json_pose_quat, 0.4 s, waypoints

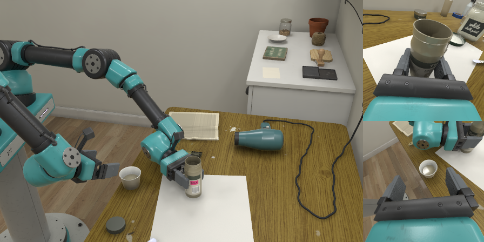R 557 -328 139, 50 74 -45, 83 -56 0, 92. L 818 -288 62, 72 -69 -12, -69 -72 0, 51. Camera 879 -1127 758, -9 86 -51, 100 9 -3
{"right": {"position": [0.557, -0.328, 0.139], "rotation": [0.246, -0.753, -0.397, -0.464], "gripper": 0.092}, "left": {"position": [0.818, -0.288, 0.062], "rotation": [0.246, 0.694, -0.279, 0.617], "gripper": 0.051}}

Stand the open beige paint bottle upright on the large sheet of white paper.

{"left": {"gripper": 0.080}}
